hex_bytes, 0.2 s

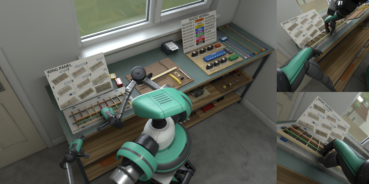R -194 1202 836, -24 91 35, -45 -42 79, 4, tips 15 37 124, 24 55 126, 6 56 125, -10 43 56, -22 42 51. L -285 1233 620, 23 93 28, 11 26 -96, 96, tips 15 12 123, 21 -106 124, 4 -106 125, -13 -107 122, -28 -104 102. Base. Camera 2106, 3 75 66, 100 -4 0

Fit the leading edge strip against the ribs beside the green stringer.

7FF7FD818800800800FFF7F97E880D80080080080081080D800800800800800800800800800800800800000800800800800800800800800800800800800800800800800800800
